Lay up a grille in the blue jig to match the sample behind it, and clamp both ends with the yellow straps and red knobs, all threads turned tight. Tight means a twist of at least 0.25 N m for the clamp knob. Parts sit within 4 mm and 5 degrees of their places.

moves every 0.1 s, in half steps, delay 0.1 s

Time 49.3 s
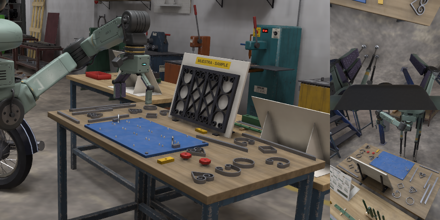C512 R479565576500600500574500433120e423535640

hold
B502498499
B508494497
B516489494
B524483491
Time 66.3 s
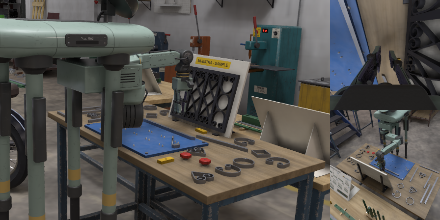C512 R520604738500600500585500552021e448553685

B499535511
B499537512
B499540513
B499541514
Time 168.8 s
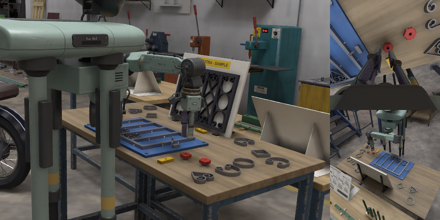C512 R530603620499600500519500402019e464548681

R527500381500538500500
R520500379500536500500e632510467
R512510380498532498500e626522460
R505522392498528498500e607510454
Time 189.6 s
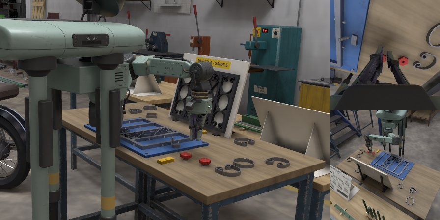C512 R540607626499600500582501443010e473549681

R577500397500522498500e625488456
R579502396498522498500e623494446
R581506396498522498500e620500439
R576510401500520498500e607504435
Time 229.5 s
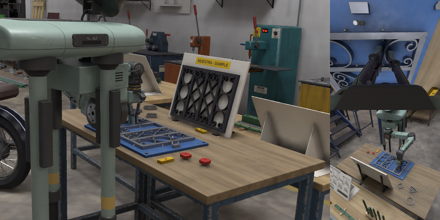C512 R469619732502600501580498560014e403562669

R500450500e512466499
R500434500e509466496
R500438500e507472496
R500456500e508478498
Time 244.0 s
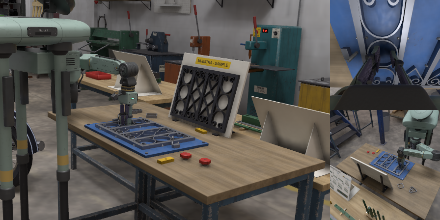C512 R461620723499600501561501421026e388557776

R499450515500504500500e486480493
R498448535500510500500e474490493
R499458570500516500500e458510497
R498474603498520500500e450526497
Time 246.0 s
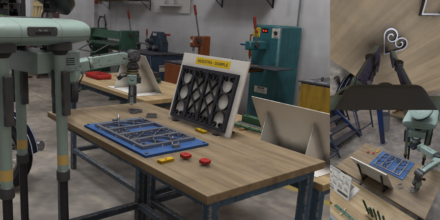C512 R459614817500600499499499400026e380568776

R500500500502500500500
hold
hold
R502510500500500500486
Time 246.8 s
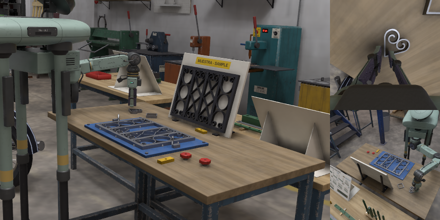C512 R459619817500600500499500400012e380571777

R500524498
R500514500
R500508500
hold
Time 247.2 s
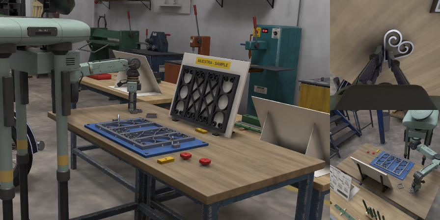C512 R459623817500600500499500400012e379574777

hold
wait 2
R500500500500500500488
hold
hold
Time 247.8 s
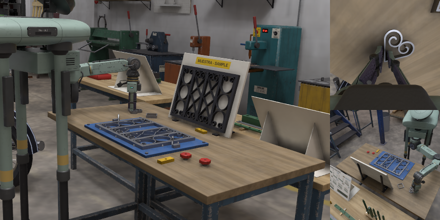C512 R459623817500600500499500400007e379574777

hold
hold
hold
hold
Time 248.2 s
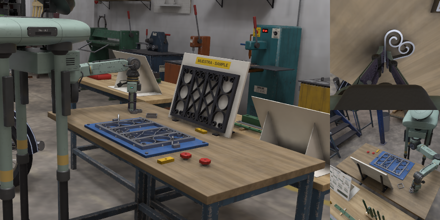C512 R459623817500600500499500400003e379574777

hold
R500480500e502484500
R502460498500498500500e502472498
R503440487500490500500
R508430470500480500500
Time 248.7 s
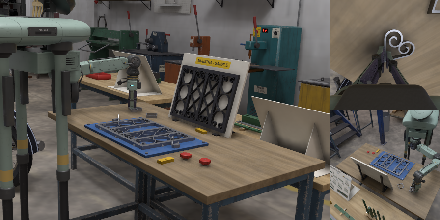C512 R459618817500600500500500400003e379569776

R517438437502472502500
R523458409502468502500e497468495
R529478389502462502500e497474495
R531492382500458500500e503480497
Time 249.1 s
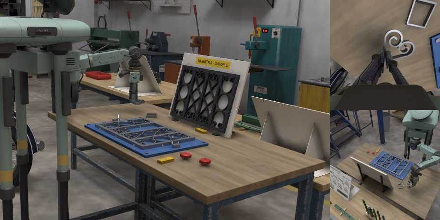C512 R463606801499600503522503402003e378562775

R533500374500456500500e514482499
R532500376500454502500e525478501
R532500376502454502500e533474501
R534500378502454500500e543468499
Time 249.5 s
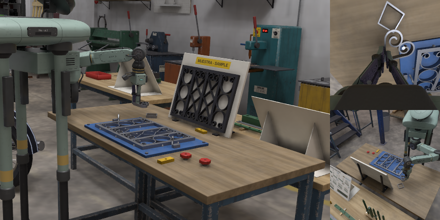C512 R470606774497600504553505416003e383557775

R532500378502454500500e551468497
R533500374502454500500e560464495
R533500374504454499500e570458491
R534502376503456497500e579466488
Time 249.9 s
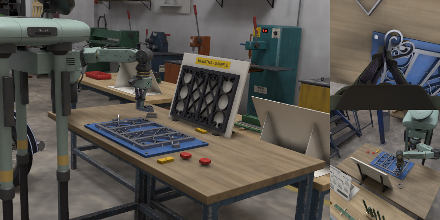C512 R477606748495600506579508439003e397548773

R532506378502460498500e591496494
R531512382502462498500e598500488
R525524410502470500500
R515534446502480498500e552516495
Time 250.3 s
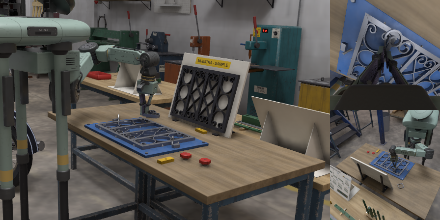C512 R483608722494599508593508465003e416546771

R507532474500488498500e528534506
R502524491e514534509
R502512498e504520507
hold
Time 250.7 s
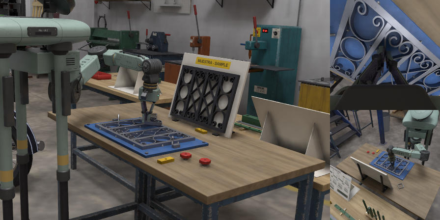C512 R485614717494600508596508472003e420552772

hold
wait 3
R498502500500498498500
R498504498
R500506498502500498500
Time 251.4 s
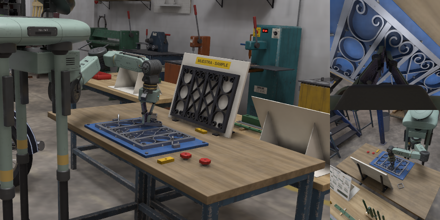C512 R484615717495600507596507472003e420553772

R502508498
R502508498
R502508498498500498500
R502508500
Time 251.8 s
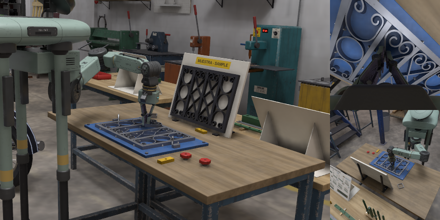C512 R484617716495600508596507472003e420554772

R500510502495500495500
R498510502492500493500
R497508503490500494500
R498508500492500493500
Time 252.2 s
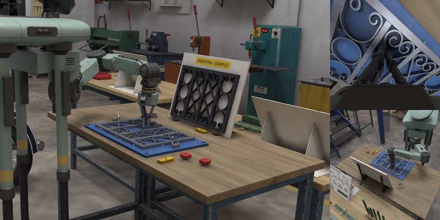C512 R484619717499600503596502472003e416557774

R498508500495500495500
hold
hold
hold
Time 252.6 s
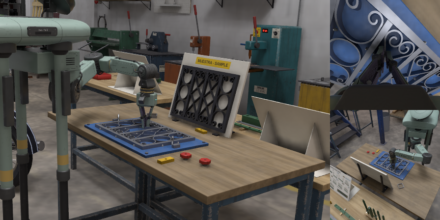C512 R484620717501600500596499472003e414559775

R500500500500500500510
R500500500500500500504
hold
hold
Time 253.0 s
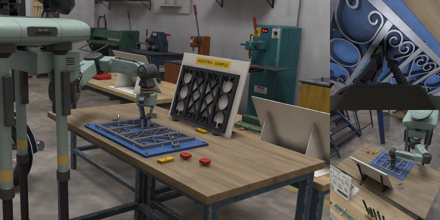C512 R484620717501600500596499472010e414559775

hold
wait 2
R500482500
R500464502500502500500
R501450514500512500500
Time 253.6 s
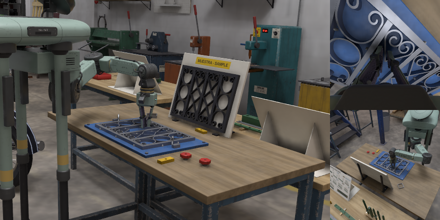C512 R484618717501600500596499472010e414558775

R502448534500526500500
R503458569500542502500
R507472603500556502500e459518509
R507488621500566500500e455528510
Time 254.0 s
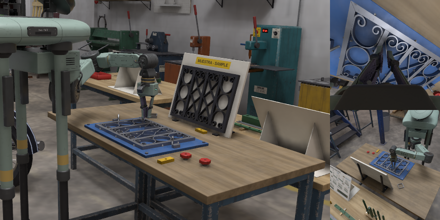C512 R485608728501600500586499450010e407559776

R506496628502572500500e454514506
R506502628502574500500e462502502
R506502628502574502500e478510503
R505506626502572502500e489524505
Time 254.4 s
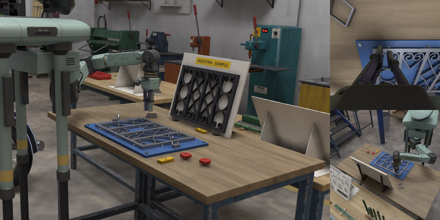C512 R486607755501600499549499413010e399562777

R505512624502568500500e493522504
R504524600502554500500
R503532567502536500500
R503532534502522500500
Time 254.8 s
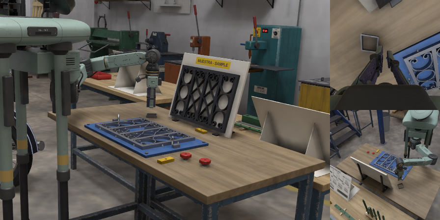C512 R487610778500600499506499400010e399568778

R501524514504512499500
R500512502502506500500
hold
hold
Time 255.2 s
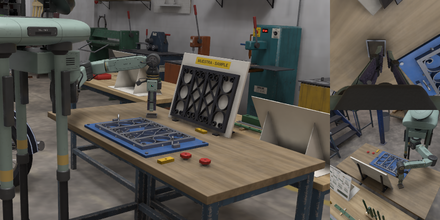C512 R488614781500600499498499400010e398570778

hold
hold
R500510500502500500504
R502520500
R502528500
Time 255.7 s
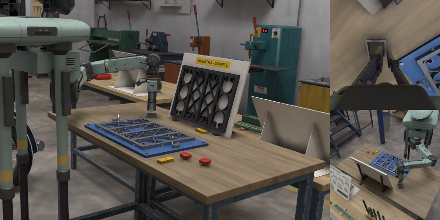C512 R488616781500600500498500400013e398571778

R502532500
R500530500
R498524500e498506500
R498514500
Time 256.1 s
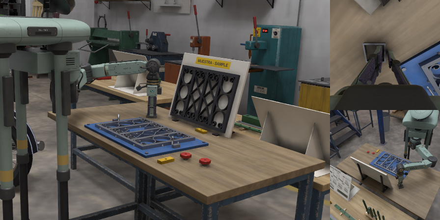C512 R488622781500600500498500400014e398574779

R500506500
hold
hold
hold
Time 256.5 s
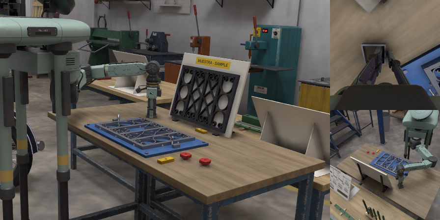C512 R488623781500600500498500400014e398574779

R500500500500500500486
hold
hold
hold
hold
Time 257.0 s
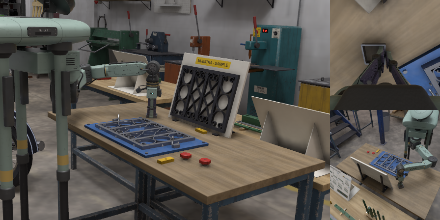C512 R488623781500600500498500400003e398574779

hold
hold
hold
R500482500
R500464498
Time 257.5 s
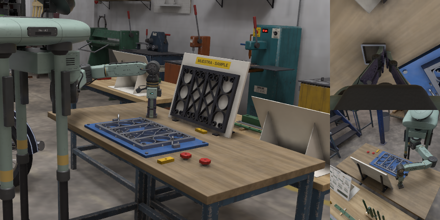C512 R488623781500600500498500400003e398573779

R499444488
R496434474498502500500e499464496
R490440447498504498500e492450493
R486454419498504498500e484444491
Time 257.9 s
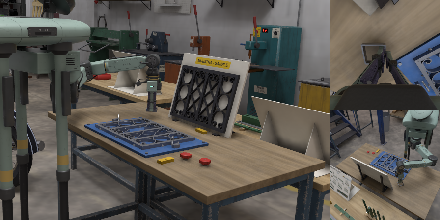C512 R487611777501600500497500400003e397565778

R484478399498504498500e486462493
R481494385496504499500e491488498
R480500382493504497500e498496498
R479500380493504497500
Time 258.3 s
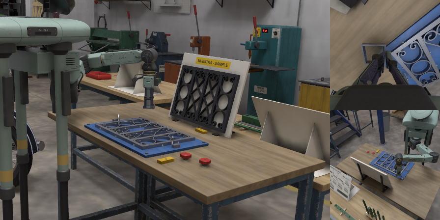C512 R483606754503600499494499400003e395560777

R479500380496504499500
R481500379496506499500e524490499
R481500379496506499500e532484497
R480502382495504497500e540486495
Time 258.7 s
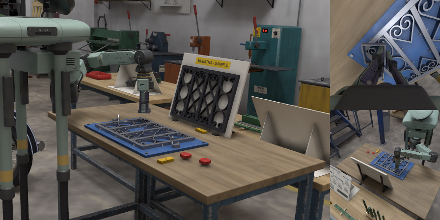C512 R479606729504600496490497401003e400557776

R480508382495504497500e552498497
R482514389496504499500e563506496
R485526415496504499500e554510494
R492532446496502499500e532508497
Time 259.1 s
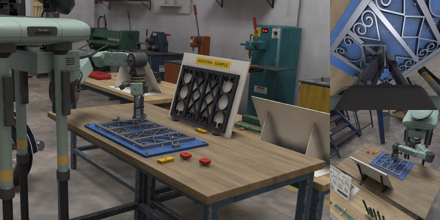C512 R474609705505600494487495401003e412557775

R496530474
R498524492
hold
hold
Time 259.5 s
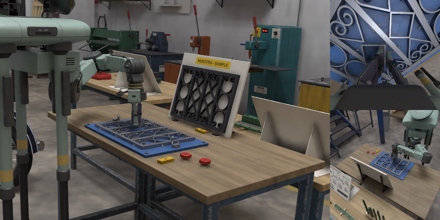C512 R473615700506600493487493401003e414559775

R502500500
hold
R500500500
hold
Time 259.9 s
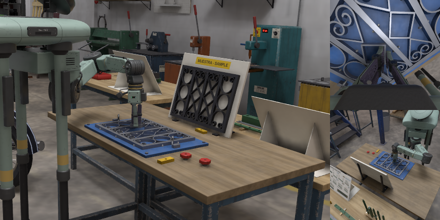C512 R474615700506600493487493401003e414559775

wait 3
R500502500
R500504500500502498500
R498506500
R498506500
R498508502
